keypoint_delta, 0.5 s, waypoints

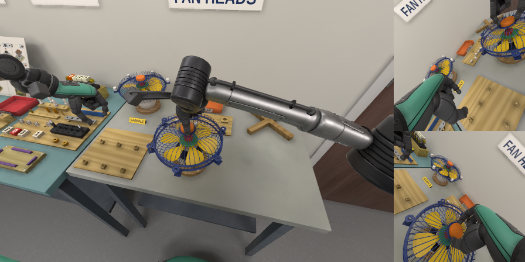R -32 326 340, 2 100 2, -10 -2 99, 20, tips 16 24 125, 16 73 125, 6 45 63, -10 43 56, -22 42 51. L -325 340 401, 0 100 0, -62 0 -78, 21, tips 15 -22 124, 15 -72 125, 6 -43 74, -10 -40 66, -22 -39 59. Base. Head 13 42. Camera 512, -1 72 70, 100 1 0

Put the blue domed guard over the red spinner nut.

R500503500498499515501500484t500515497i501486497m500500500r500500500l501499501 L500500500497500496503500503t500500500i500500500m499500500r500500499l500500500 B500500500
